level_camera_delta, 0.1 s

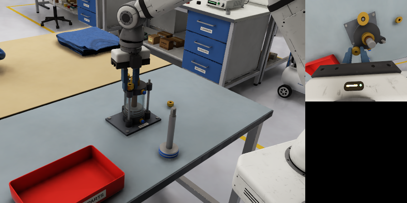R -43 445 870, 0 100 0, 88 0 48, 24. Camera 611, 3 50 87, 100 -7 0

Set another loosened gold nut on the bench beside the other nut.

R500499500500437500476
